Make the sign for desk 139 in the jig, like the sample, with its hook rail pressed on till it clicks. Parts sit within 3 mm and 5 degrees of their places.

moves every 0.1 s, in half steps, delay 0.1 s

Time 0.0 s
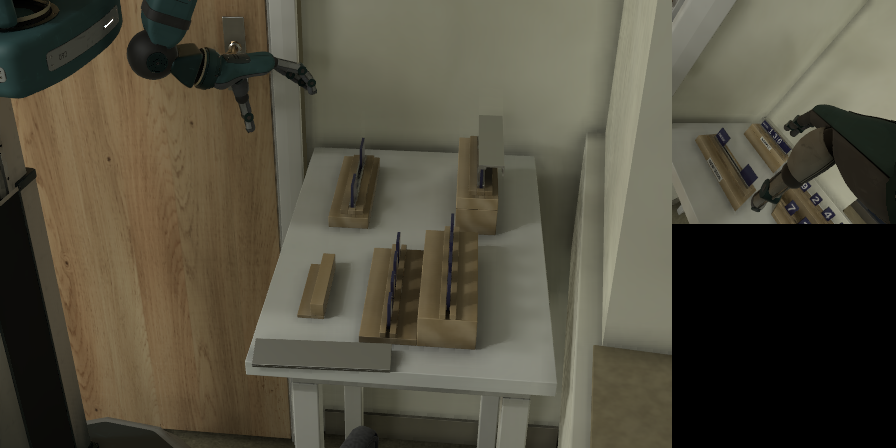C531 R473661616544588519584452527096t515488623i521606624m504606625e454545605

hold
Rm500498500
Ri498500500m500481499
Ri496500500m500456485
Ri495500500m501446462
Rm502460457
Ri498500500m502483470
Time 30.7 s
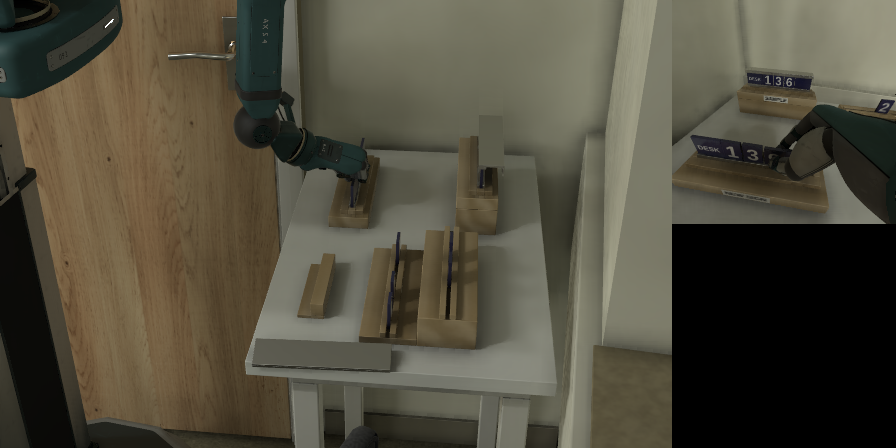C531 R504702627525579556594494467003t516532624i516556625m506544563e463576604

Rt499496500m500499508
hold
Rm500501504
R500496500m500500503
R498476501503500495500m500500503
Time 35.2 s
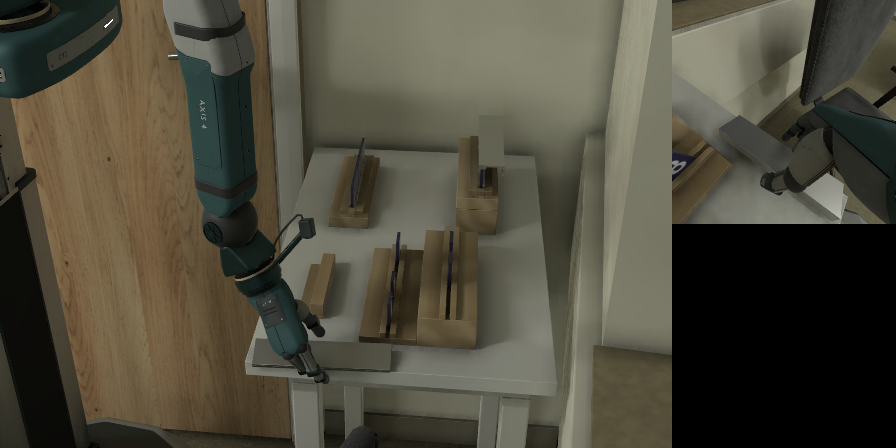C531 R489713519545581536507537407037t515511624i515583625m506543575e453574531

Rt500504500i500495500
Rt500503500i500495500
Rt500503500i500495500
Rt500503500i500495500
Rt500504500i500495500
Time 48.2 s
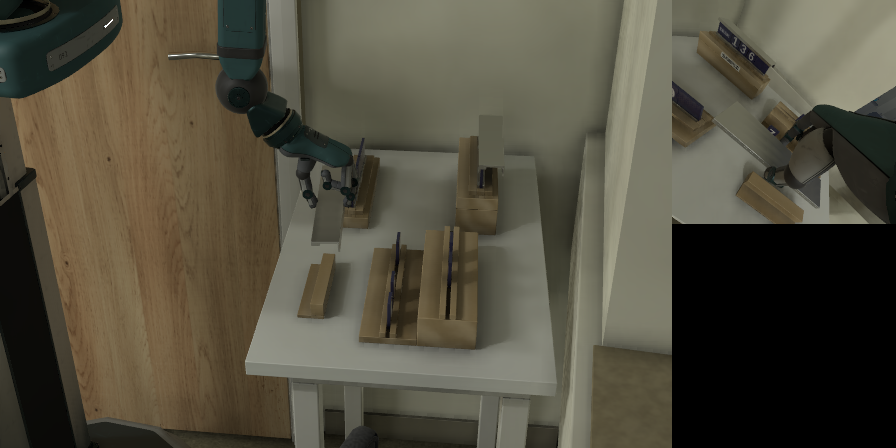C531 R495685582506600507599494489024t515519624i516571625m507544565e460546576

R526478603520498498500t502519496m500501498
R525482605520500498500
R526486603520500498500
R524494597520500498500
R525498591518502498500
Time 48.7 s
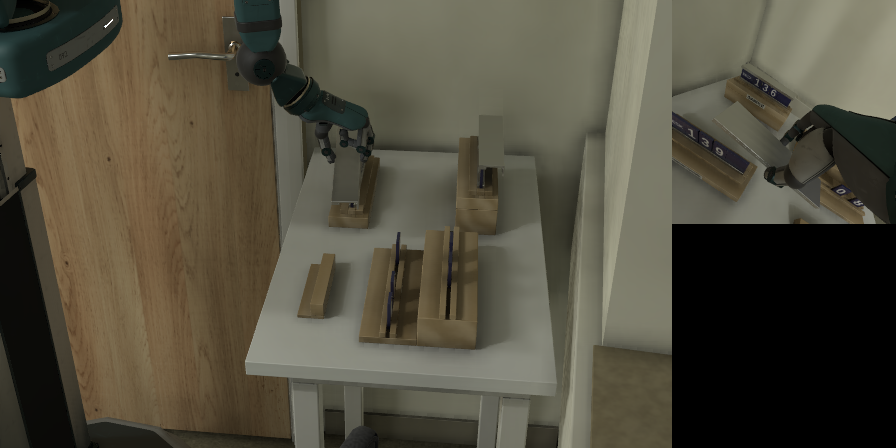C531 R502680609508597525599494489024t515519624i516571625m507545563e457544592

R523502587519502500500
R520506584517502501500
R518508578517502501500
R517508566515502501500
R513506548511502501500
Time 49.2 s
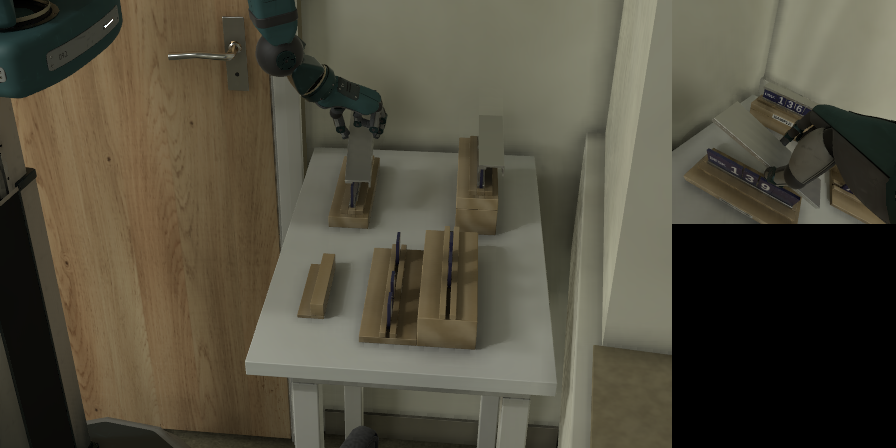C531 R508681631508591540599497486024t515519624i516571625m507545563e456549604

R507504529
R502502512
hold
R500500500500500500500
hold
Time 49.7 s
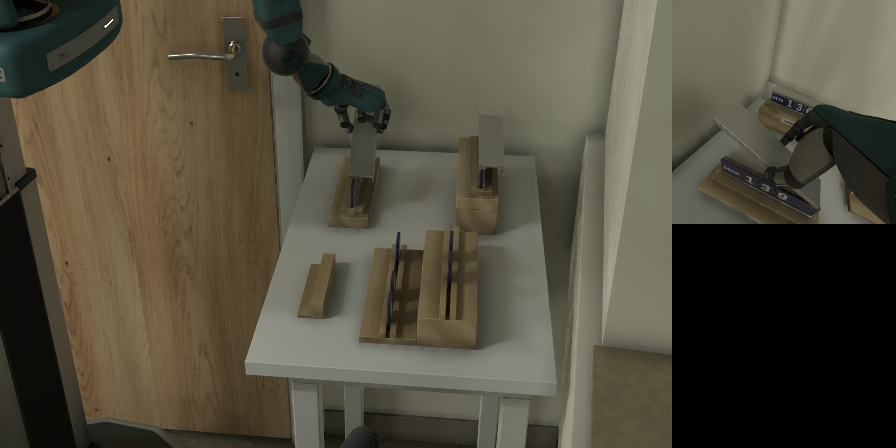C531 R509682637508590543599498486024t515519624i516571625m507545563e456551607

hold
R501512502503502501500
R503524503
R503530501
R502532499
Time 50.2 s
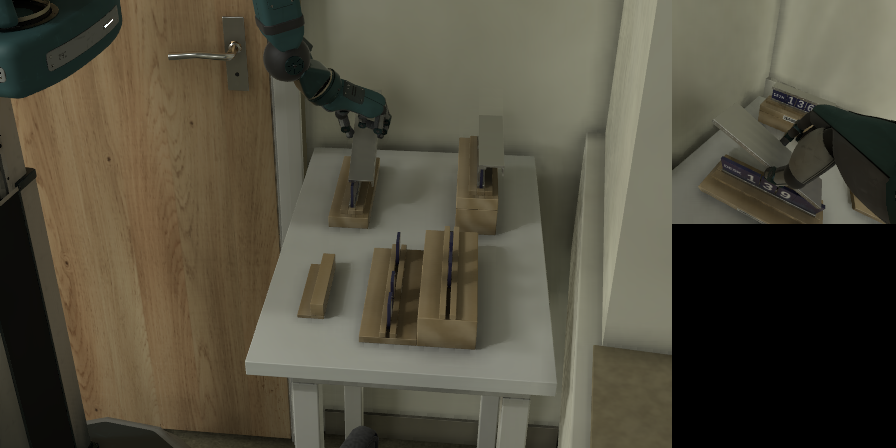C531 R510686637508590544599499485024t515519624i516571625m507545563e457554608

R500534500
R500532500t503519496
R500530500
R500524500
R500514500
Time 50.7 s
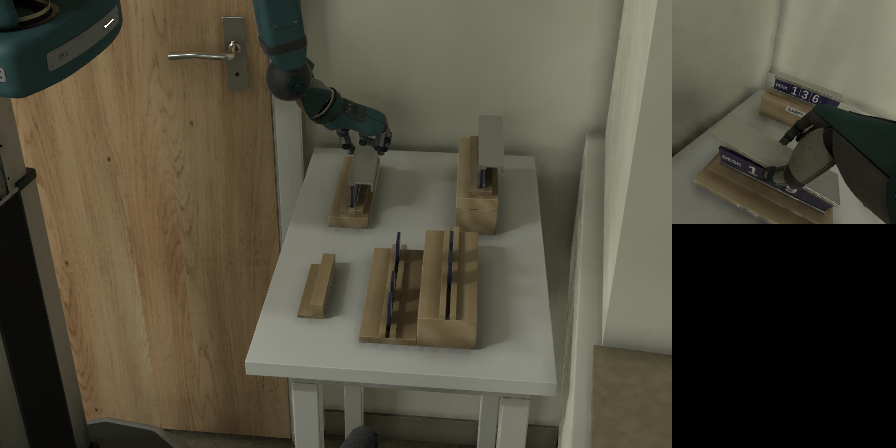C531 R510693637508590544599499485024t516519624i516571625m507545563e459562609

hold
hold
hold
hold
R499498498
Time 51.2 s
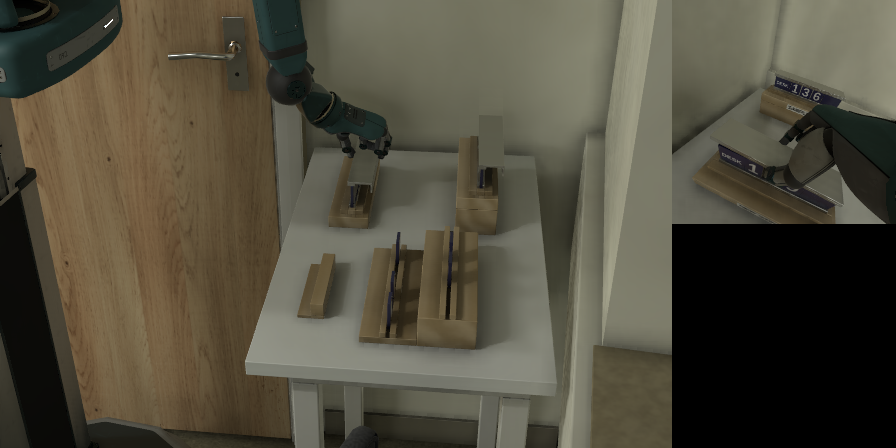C531 R510695637508590544599499485024t516519624i516571625m507545563e460564609

R499498496
R498498494
R498498494
hold
R500500500500498500500
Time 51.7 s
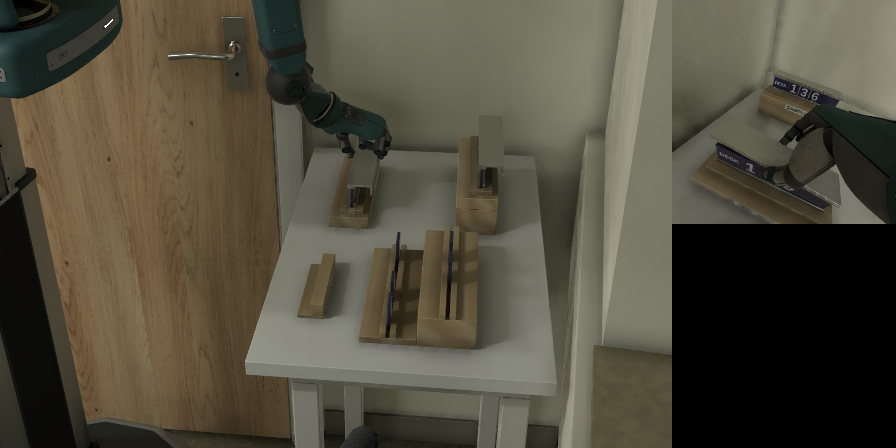C531 R510695636508590543599499484024t516519624i516571625m507545563e460563608

R500504500
R500506500500500500500
R500506500
R500506500
R500506500
